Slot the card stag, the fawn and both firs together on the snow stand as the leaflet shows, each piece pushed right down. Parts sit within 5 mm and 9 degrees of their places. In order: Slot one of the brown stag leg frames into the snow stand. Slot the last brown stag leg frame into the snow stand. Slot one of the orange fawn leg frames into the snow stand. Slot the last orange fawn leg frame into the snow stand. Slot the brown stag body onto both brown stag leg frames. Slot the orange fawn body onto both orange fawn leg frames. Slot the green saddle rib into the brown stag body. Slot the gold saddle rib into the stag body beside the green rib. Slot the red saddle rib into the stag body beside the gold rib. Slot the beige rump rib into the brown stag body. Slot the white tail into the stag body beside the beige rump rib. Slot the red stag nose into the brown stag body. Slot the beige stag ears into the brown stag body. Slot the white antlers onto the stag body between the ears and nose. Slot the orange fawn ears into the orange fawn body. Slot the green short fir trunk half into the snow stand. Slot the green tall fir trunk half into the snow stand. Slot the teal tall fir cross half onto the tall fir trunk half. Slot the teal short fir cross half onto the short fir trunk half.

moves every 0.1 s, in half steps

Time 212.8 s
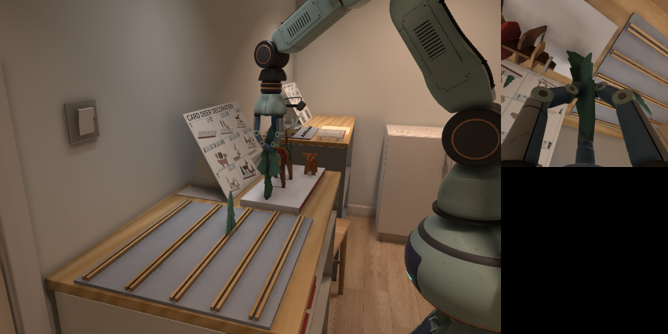C516 R514557503500600494465495407000t500493644i504505645m495505644e574454459

hold
R500508500
R500502500
R499494498
R499486498
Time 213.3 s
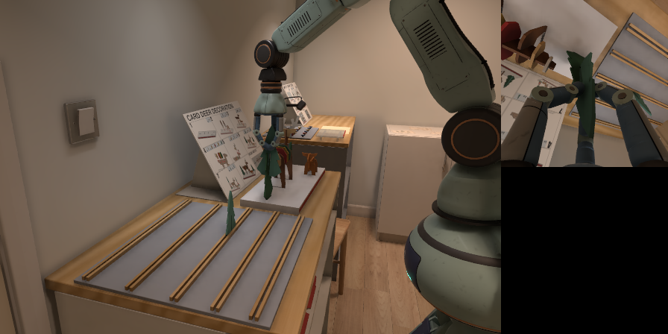C516 R514556503500600494465494407000t500492645i504505645m495506644e574454459

R500482500
R501488502t500528479
hold
hold
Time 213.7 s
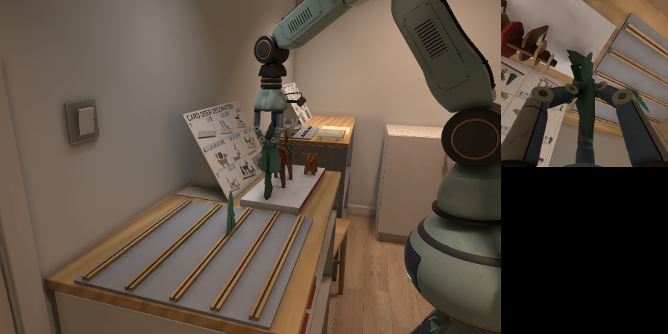C516 R514554503500600494465494407000t500492645i504505645m495506644e575453458

hold
R500494500
R500484500
R500470500
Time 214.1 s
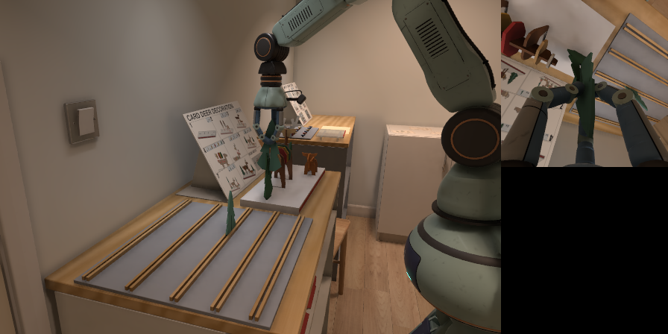C516 R514551503500600494465494407000t500492645i504505645m495506644e575453458

R500458500
R500452500
R500452500
R500454500
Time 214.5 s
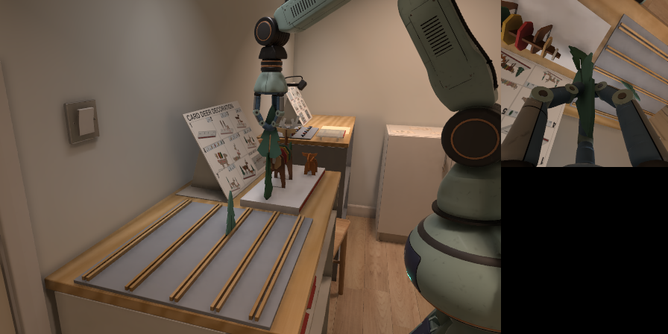C516 R514541503500600494465495407000t500492645i504505645m495506644e578451456

R496456502
R484468498500504500500
R469482494500508500500
R455498492500516500500
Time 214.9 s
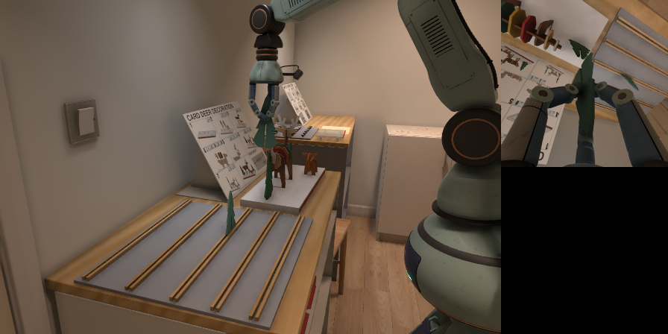C516 R510535502500600494460495408000t500492645i504505645m495505644e577451455

R448510492500526500500
R448518492499532498500
R448520491499534498500
R445524490500536500500
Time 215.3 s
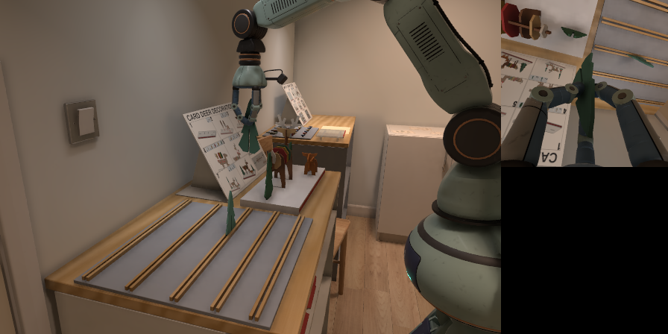C516 R498539500500600494439495421000t500492645i504505645m495505644e569456458

R448526491500538500500
R448526492498538501500
R448526492498536501500
R450528492500536500500
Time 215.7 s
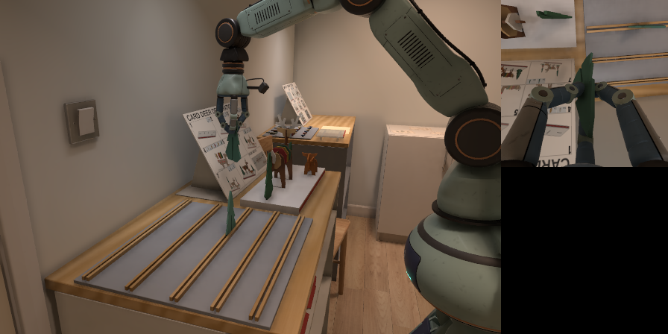C516 R485545498499600494417496444000t500492645i504505645m495505644e559464460

R450530492500536500500
R450530492498536501500
R450530492498536501500
R452530491500536500500
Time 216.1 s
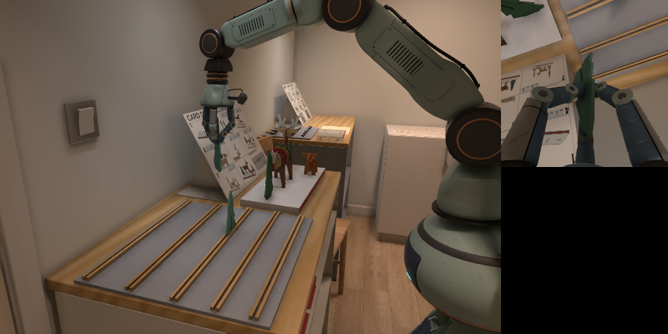C516 R475551497498600494406496466000t500492645i504505645m495505644e553471462

R452532491500538500500
R451532493498536501500
R451532493499536503500
R453534493501536502500
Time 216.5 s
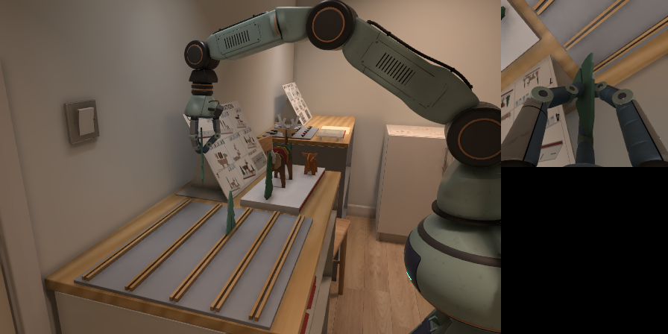C516 R464558495496600494400496493000t500492645i504505645m495505644e545480463

R455536492500536500500
R457536493498536501500
R457538493498536501500
R460540494499532503500
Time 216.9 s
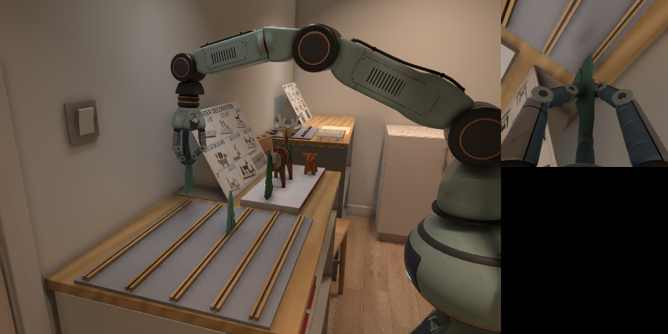C516 R455566494495600495402496520000t500492645i504505645m495505644e538492463

R464542492501526502500
R473536494500516500500
R484530498500508500500
R494518501
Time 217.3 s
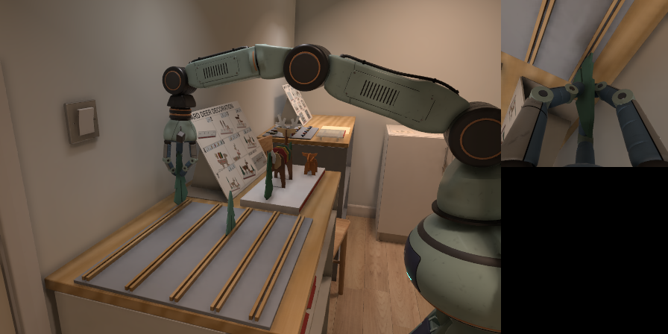C516 R450573493494600495405496531000t500492645i504505645m495505644e533502463

hold
R500500500
hold
hold
R499506498
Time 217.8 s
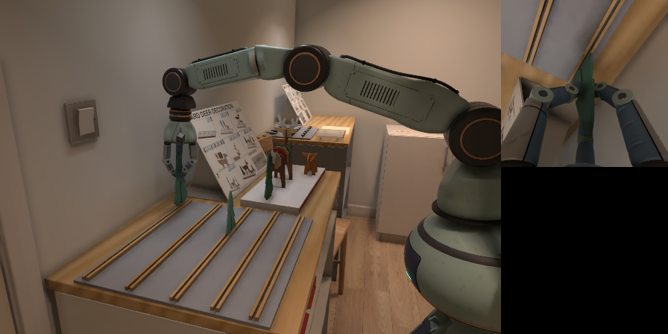C516 R450574493494600495405496531000t500492645i504505645m495505644e533502463

R499512498499498498500
R499514498
R500514500
R500508500
